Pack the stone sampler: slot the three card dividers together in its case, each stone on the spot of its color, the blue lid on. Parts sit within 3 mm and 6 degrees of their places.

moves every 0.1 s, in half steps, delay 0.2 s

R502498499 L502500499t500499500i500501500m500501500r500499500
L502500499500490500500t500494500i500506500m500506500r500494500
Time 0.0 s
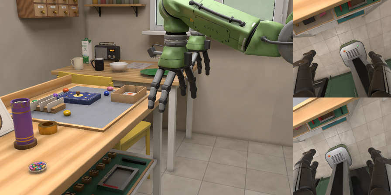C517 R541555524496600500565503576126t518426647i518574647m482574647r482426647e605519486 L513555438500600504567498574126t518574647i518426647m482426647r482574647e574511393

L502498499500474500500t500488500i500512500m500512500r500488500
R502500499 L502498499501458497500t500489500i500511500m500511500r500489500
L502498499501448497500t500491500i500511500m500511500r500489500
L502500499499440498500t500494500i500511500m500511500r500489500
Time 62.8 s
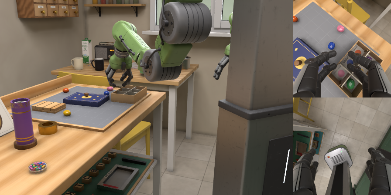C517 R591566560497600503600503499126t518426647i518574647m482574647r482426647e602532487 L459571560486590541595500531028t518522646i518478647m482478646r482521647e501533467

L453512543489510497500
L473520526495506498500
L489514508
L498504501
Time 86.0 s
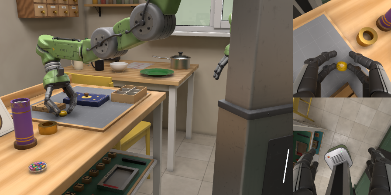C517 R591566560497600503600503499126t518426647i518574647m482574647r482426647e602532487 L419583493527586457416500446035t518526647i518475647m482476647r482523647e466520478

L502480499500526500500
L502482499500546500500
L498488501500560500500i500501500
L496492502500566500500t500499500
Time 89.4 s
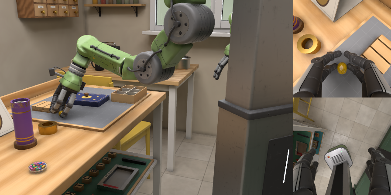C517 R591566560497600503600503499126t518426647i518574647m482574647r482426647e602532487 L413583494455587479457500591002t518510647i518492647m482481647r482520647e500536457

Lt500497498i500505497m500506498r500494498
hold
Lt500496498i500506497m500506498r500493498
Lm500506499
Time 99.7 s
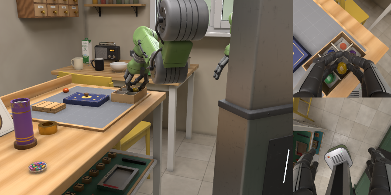C517 R591566560497600503600503499126t518426647i518574647m482574647r482426647e602532487 L480575556480587545591500541004t518512646i518492646m482481647r482519647e510536454

Lt500503500
hold
Lt500499500
Li500501500
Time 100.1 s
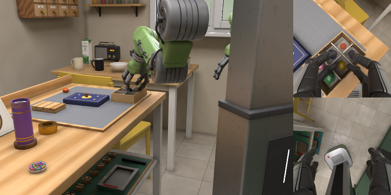C517 R591566560497600503600503499126t518426647i518574647m482574647r482426647e602532487 L480575556480587545591500541028t518522647i518478647m482479647r482521647e510536454

Lt500499500
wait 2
L489478501
L473460505500496500500
L442466515502490499500
L415484523503484501500
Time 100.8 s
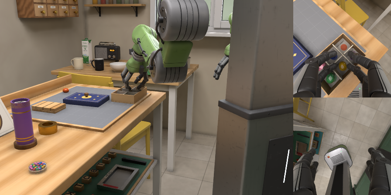C517 R591566560497600503600503499126t518426647i518574647m482574647r482426647e602532487 L478571557479587545591500542026t518521647i518479647m482479647r482521647e509535456

L401494528502478504500
L398498530502476504500
L397498528504472503500
L399498527504470503500
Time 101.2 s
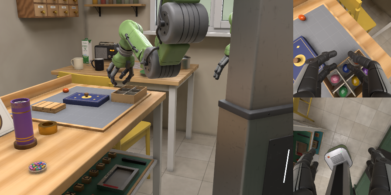C517 R591566560497600503600503499126t518426647i518574647m482574647r482426647e602532487 L457569563472586543584500555026t518521647i518479647m482479647r482521647e503533466

L399498527504470503500
L399498527505468504500
L400498529503468505500
L400498529503470505500
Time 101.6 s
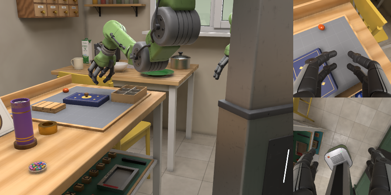C517 R591566560497600503600503499126t518426647i518574647m482574647r482426647e602532487 L434569568462585537569499572026t518521647i518479647m482479647r482521647e495530478

L398498530503472505500
L400500529503472505500
L400500529502476504500
L408504527504480503500
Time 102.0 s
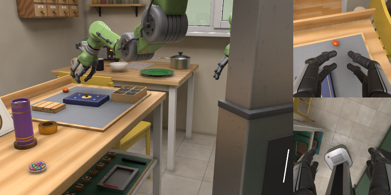C517 R591566560497600503600503499126t518426647i518574647m482574647r482426647e602532487 L412570575452583529552500585026t518521647i518479647m482479647r482521647e483522491

L429512520504486503500
L456522512502492504500
L481516503
L497504499
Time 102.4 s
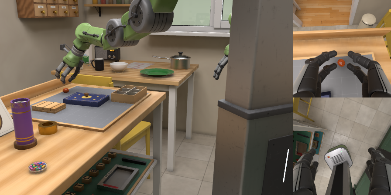C517 R590566560497600503600503499126t518426647i518574647m482574647r482426647e602532487 L396573579448582524542500591026t518521647i518479647m482479647r482521647e473512501

hold
hold
hold
hold
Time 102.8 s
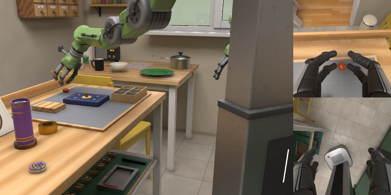C517 R591566560497600503600503499126t518426647i518574647m482574647r482426647e602532487 L395573579448582524542500591026t518521647i518479647m482479647r482521647e472512501

L502520499500516500500t500504500i500496500m500497500r500504500
L504540498499532498500
L505542497499524498500m500497500
L502530499
L501516497
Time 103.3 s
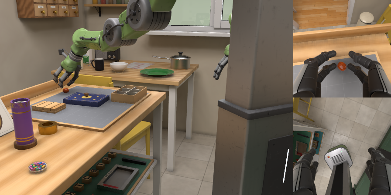C517 R591566560497600503600503499126t518426647i518574647m482574647r482426647e602532487 L395578580452582529552500585032t518524647i518477647m482477647r482523647e472514500

hold
hold
hold
hold
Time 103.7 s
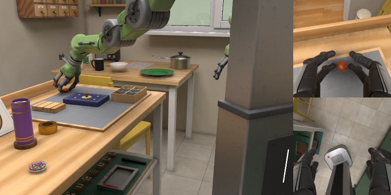C517 R591566560497600503600503499126t518426647i518574647m482574647r482426647e602532487 L395582580453582531555500583034t518525647i518475647m482475647r482525647e471514500

hold
L502498499501502502500t500495500i500506500m500505500r500494500
hold
Lt500495500i500506500m500505500r500494500
Lt500495500i500505500m500501500r500499500
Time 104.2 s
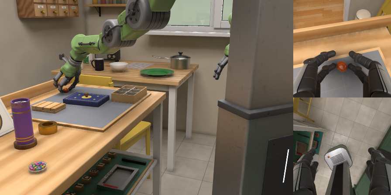C517 R591566560497600503600503499126t518426647i518574647m482574647r482426647e602532487 L395582580452582532556500583026t518521647i518479647m482478647r482521647e471515499

Lt500493497i500510496m500512496r500489496
Lt500485493i500523489m500526489r500474489
Lt500478488i500532481m500537480r500463480
Lt500484492i500523487m500535481r500465481
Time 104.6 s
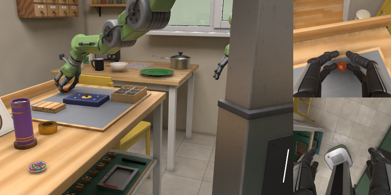C517 R591566560497600503600503499126t518426647i518574647m482574647r482426647e602532487 L395582580452582532556500583004t518512644i518492643m482480646r482519646e471515499

Lt500492496i500512494m500531485r500470485
L504494498t500499499i500502499m500521491r500479491
L504478498t500506502i500493503m500512496r500489496
L505460497502502499500t500510503i500486505m500504499r500496499
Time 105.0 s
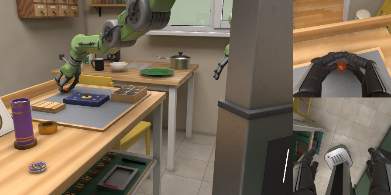C517 R591566560497600503600503499126t518426647i518574647m482574647r482426647e602532487 L395582580452582532556500583000t518509642i518497640m482480646r482518646e471515499

L519438497502506499500
L539432493500510500500t500496499i500504499m500517494r500483494
L570452490500514500500t500483493i500523488m500532485r500469485
L594480486500518500500t500476487i500533479m500541475r500459475
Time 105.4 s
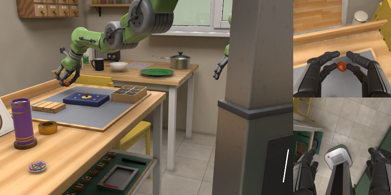C517 R590566560497600503600503499126t518426647i518574647m482574647r482426647e602532487 L400571579454582535560499580014t518516644i518487644m482480647r482519646e475517496

L606496486500522500500t500484491i500523485m500540477r500461477
L606498486500522500500t500491495i500512493m500532483r500468483
L606500486500524500500t500498499i500503499m500523490r500477490
L606502486500526500500t500505502i500494503m500514495r500486495
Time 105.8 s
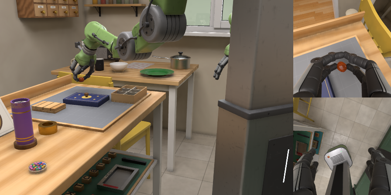C517 R591566560497600503600503499126t518426647i518574647m482574647r482426647e602532487 L421568577459581541571500571000t518508641i518498639m482481646r482518646e487526486

L606502486499524498500t500512504i500485506m500504499r500496499
L606500486499524498500t500510503r500496499
L606500486500524500500t500497498i500503498m500518493r500483493
L606500486500522500500t500482492i500524487m500532484r500468484
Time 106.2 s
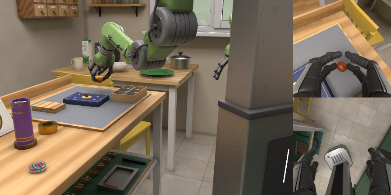C517 R591566560497600503600503499126t518426647i518574647m482574647r482426647e602532487 L444568575467582548582500557016t518518645i518486645m482480647r482519646e497531476

L606502486499520498500t500475487i500533479m500541476r500459476
L600504488499518498500t500483491i500523485
L577512491500512500500t500491495i500513493m500533483r500468483
L551518493500508500500t500498499i500504499m500525490r500476490
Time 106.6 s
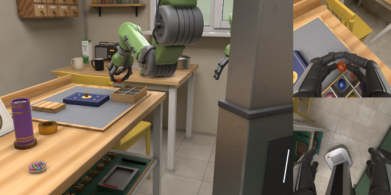C517 R591566560497600503600503499126t518426647i518574647m482574647r482426647e602532487 L464569573474582551589500546000t518508641i518498639m482481646r482518646e503533470

L525514496t500505502i500495503m500515495r500486495
Lt500511504i500486506m500505499r500496499
Lt500510504i500485506m500504499r500497499
Lt500496499i500504498m500519493r500481493
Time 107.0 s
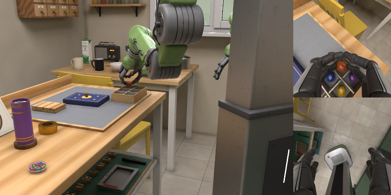C517 R591566560497600503600503499126t518426647i518574647m482574647r482426647e602532487 L473571572476582553591500541005t518513643i518493642m482480646r482519646e507535465

L501500497t500481491i500525486m500534483r500466483
Lt500476487i500533479m500541476r500460476
Lt500484491i500522486
Lt500492496i500511494m500532483r500469484
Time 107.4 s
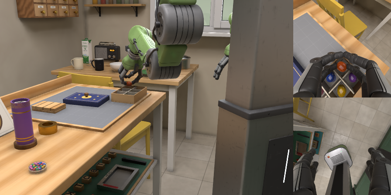C517 R591566560497600503600503499126t518426647i518574647m482574647r482426647e602532487 L473572572476582553591500541000t518508641i518498639m482481646r482518646e507535465

L499504498t500499499i500502499m500523489r500478490
L499512498499498498500t500506502i500493503m500514495r500487495
L499514498t500512504i500484506m500504499r500497499
L501510497
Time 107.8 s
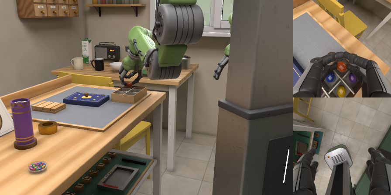C517 R591566560497600503600503499126t518426647i518574647m482574647r482426647e602532487 L473573572476582552591500542000t518510642i518496640m482481646r482518646e507535465

L501506497t500497499i500503499m500517494r500483494
Lt500481492i500525487m500533484r500468484
Lt500474487i500534479m500541475r500460476
Lt500483491i500524485m500540476
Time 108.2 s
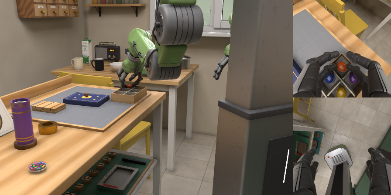C517 R591566560497600503600503499126t518426647i518574647m482574647r482426647e602532487 L473575572476582552591500542000t518510642i518494641m482481646r482518646e507535465

Lt500488494i500516491m500536480r500464480
Lt500494497i500508496m500529486r500471486
Lt500506502i500492504m500513495r500488496
Lt500516505i500479507m500499500r500502500
Lt500516505i500478507m500496501r500504501
Lt500510503r500504501
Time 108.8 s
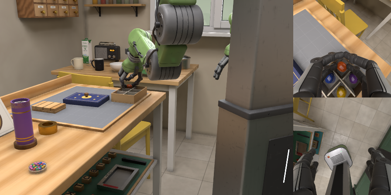C517 R591566560497600503600503499126t518426647i518574647m482574647r482426647e602532487 L473575572476582552591500542001t518511642i518495641m482481646r482519646e507535465

Li500494501m500497500
Lm500499500r500501500
Lt500499500
Li500501501m500501500
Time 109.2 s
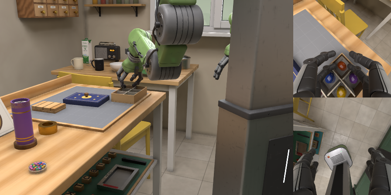C517 R591566560497600503600503499126t518426647i518574647m482574647r482426647e602532487 L473575572476582552591500542033t518524647i518476646m482477647r482523647e507535465

Li500501500
Lt500499500i500501500
L501490497
L501480497t500499500i500501500
L500472500
L500468500
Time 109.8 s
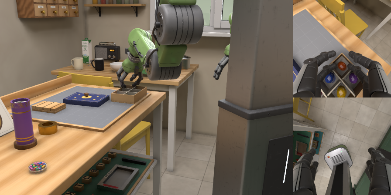C517 R591566560497600503600503499126t518426647i518574647m482574647r482426647e602532487 L473574572476582552591500542030t518523647i518477647m482478647r482522647e507535465

L499478498
hold
hold
L502498499
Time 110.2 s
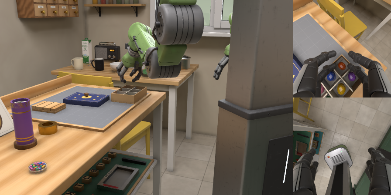C517 R591566560497600503600503499126t518426647i518574647m482574647r482426647e602532487 L473569572476582552591500542029t518522647i518478647m482478647r482522647e506534466

Lt500492501i500502502m500502502r500498502
Lt500473501i500505506m500500506r500500506
Lt500454494i500510507m500504508r500495508
Lt500447483i500512506m500514505r500485505
Lt500465484m500511503r500488503
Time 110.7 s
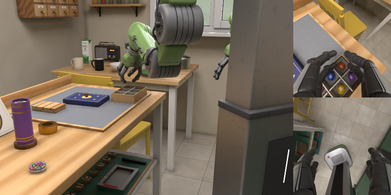C517 R591566560497600503600503499126t518426647i518574647m482574647r482426647e602532487 L473569572476582552591500542000t518496648i518481653m482477653r482523653e506534466

Lt500477486i500514500r500492500
Lt500482487m500504500r500496500
Lt498488490i500518496m500505497r500496497
Lt493499496i500525485m500507486r500489486
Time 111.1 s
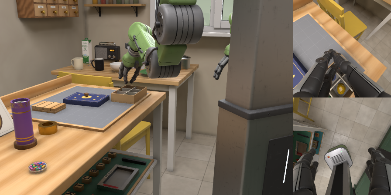C517 R591566560497600503600503499126t518426647i518574647m482574647r482426647e602532487 L473569572476582552591500542000t518479645i518469658m482488656r482511655e506534466

Lt486512500i500522467m500503468r500493469
Lt485518500i500514457m500500459r500504461
Lt489519502m500497465r500506469
Lt496509500m500497484
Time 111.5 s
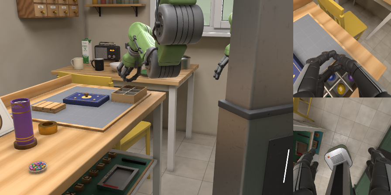C517 R591566560497600503600503499126t518426647i518574647m482574647r482426647e602532487 L473569572476582552591500542000t507487645i518483641m482492636r482504636e506534466

Lt498504500i500496496m500496494r500503495
Lt499501500i500499496m500498497r500502496
L500498496i500500496r500501496
L496500480496490497500r500501497
L494504458491476496500t500499501
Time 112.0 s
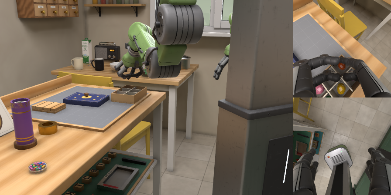C517 R591566560497600503600503499126t518426647i518574647m482574647r482426647e602532487 L473569572476582552591500542000t500501646i518487611m482489609r482510610e506534466

L491508441486460491500
L489508433482448487500i500501499
L488508434480442484500t500499500
L487508437481442481500
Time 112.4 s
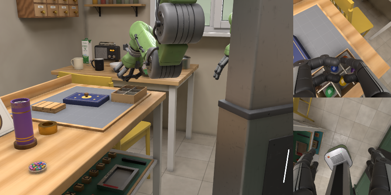C517 R591566560497600503600503499126t518426647i518574647m482574647r482426647e602532487 L471570562471587540580499561000t500501647i518488609m482489608r482511608e507533464

L486512431482442480500
L486514428485444481500
L491526446490460485500
L496536471495480491500
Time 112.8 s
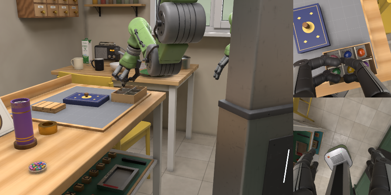C517 R591566560497600503600503499126t518426647i518574647m482574647r482426647e602532487 L469573547472595516547499588000t500500647i518489608m482489608r482511608e506531464

L498534488
L498522496
L498510501
L499502503
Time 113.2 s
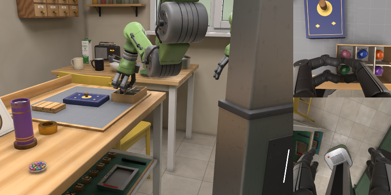C517 R591566560497600503600503499126t518426647i518574647m482574647r482426647e602532487 L468580541476597509534499594000t500500647i518489608m482489608r482511608e506533463

L500490500
L499480498
L499470498
L500464500
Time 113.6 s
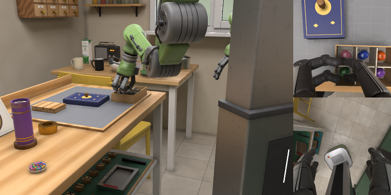C517 R591566560497600503600503499126t518426647i518574647m482574647r482426647e602532487 L468579542476597509535499594000t500500647i518489608m482489608r482511608e506532463

L502474499
hold
L501498497
hold
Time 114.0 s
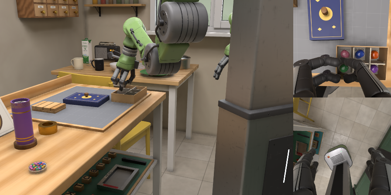C517 R591566560497600503600503499126t518426647i518574647m482574647r482426647e602532487 L468574542476597509535499594000t500500647i518489608m482489608r482511608e506531464

L499498498500498500500
L501498502500486500500
L503498505500472500500
L504500507500458500500
L505500509500446500500
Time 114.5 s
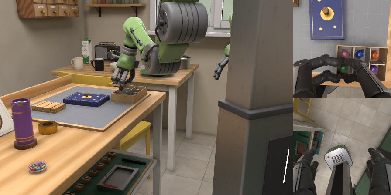C517 R591566560497600503600503499126t518426647i518574647m482574647r482426647e602532487 L468573542475597508530500595000t500500647i518489608m482489608r482511608e506531465

L505500509498438501500
L504498507498436501500
L503498505500438500500
L501498506500438500500
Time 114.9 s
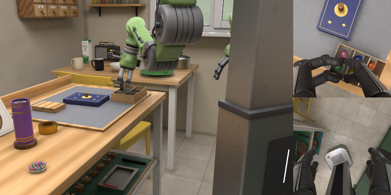C517 R591566560497600503600503499126t518426647i518574647m482574647r482426647e602532487 L468574544474597496486500599000t500500647i518489608m482489608r482511608e504529474

L501498506500438500500
L501500506500438500500
L502500508500438500500
L503502505500438500500
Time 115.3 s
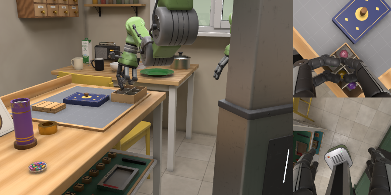C517 R591566560497600503600503499126t518426647i518574647m482574647r482426647e602532487 L469574545479596485443500582000t500500647i518489608m482489608r482511608e502526482

L503504505500438500500e486486528
L500506504502442499500e485480524
L502516504502460499500
L503526501500482500500
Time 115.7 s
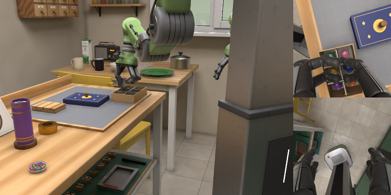C517 R591566560497600503600503499126t518426647i518574647m482574647r482426647e602532487 L470575547488596477412500547000t500500647i518489608m482489608r482511608e499523488

L500526500500494500500
L500518500
L498510496
hold
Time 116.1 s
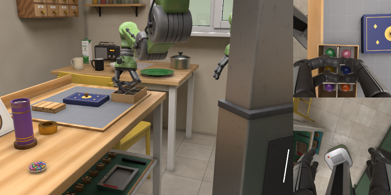C517 R591566560497600503600503499126t518426647i518574647m482574647r482426647e602532487 L470580548491596475406500534000t500500647i518489608m482489608r482511608e498525489

L497500495
L497498495
L498490496t500501501
L501478502
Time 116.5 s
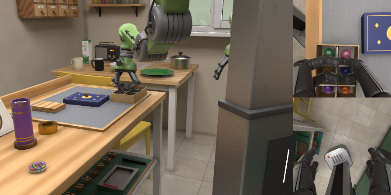C517 R591566560497600503600503499126t518426647i518574647m482574647r482426647e602532487 L469580547491597475406500534000t500499646i518489608m482489608r482511608e498525489

L511464512493500504500
L520454525483500507500
L526460536479500507500
L528474535480500509500
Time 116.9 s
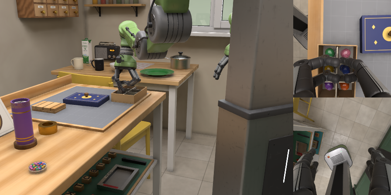C517 R591566560497600503600503499126t518426647i518574647m482574647r482426647e602532487 L470575549490595472406500534000t500500647i518489608m482489608r482511608e498519494

L518488522487500505500
hold
L500498496500500500500
hold
